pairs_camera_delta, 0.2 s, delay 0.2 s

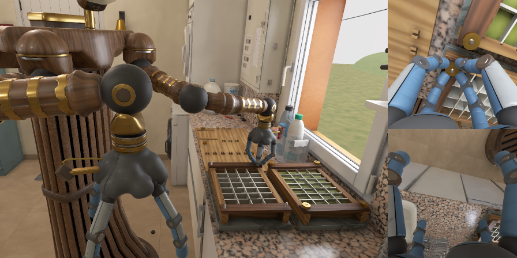R -120 200 514, -4 93 35, 45 -30 84, 195, tips 0 -110 179, 109 0 179, 0 109 179, -109 0 179. L 325 158 1281, -4 93 35, 93 16 -32, 23, tips 0 21 179, 21 0 179, 0 -21 179, -21 0 179. Base. Camera 697, 4 -93 -35

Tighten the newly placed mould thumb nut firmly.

R: position x=+0 y=+0 z=+0 ring ring_x=+0 ring_y=+0 ring_z=+0 | L: position x=-1 y=-1 z=+0 rotation rx=-1.7 ry=+42.0 rz=+15.9 grip=-16 thumb thumb_x=+0 thumb_y=-27 thumb_z=-18 index index_x=-37 index_y=+1 index_z=-27 middle middle_x=+0 middle_y=+36 middle_z=-26 ring ring_x=+36 ring_y=-1 ring_z=-26 | base forward=+0 left=+0 turn_left=+0.0
